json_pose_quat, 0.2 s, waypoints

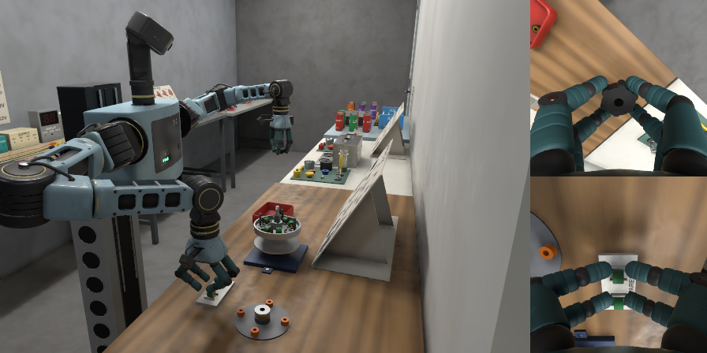R 329 -340 33, 0 0 -100, -99 17 0, 11, tips 19 -14 109, 19 14 109, -19 13 109, -19 -14 109. L 397 367 183, 0 0 -100, -49 87 0, 18, tips 19 15 129, 19 -20 131, -19 -14 129, -19 20 131. Base. Camera 570 -1043 517, -15 94 -30, 99 16 0
{"right": {"position": [0.329, -0.340, 0.033], "rotation": [0.002, -0.644, 0.765, 0.000], "gripper": 0.011, "thumb": [0.019, -0.014, 0.109], "index": [0.019, 0.014, 0.109], "middle": [-0.019, 0.013, 0.109], "ring": [-0.019, -0.014, 0.109]}, "left": {"position": [0.397, 0.367, 0.183], "rotation": [0.001, 0.252, -0.968, 0.001], "gripper": 0.018, "thumb": [0.019, 0.015, 0.129], "index": [0.019, -0.020, 0.131], "middle": [-0.019, -0.014, 0.129], "ring": [-0.019, 0.020, 0.131]}, "base": [0.000, 0.000, 0.000]}

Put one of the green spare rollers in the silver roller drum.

{"right": {"position": [0.330, -0.341, 0.024], "thumb": [0.019, -0.013, 0.109], "index": [0.019, 0.014, 0.110]}, "left": {"gripper": 0.003, "thumb": [0.019, 0.014, 0.128], "index": [0.018, -0.013, 0.129], "middle": [-0.020, -0.012, 0.128], "ring": [-0.020, 0.012, 0.128]}}
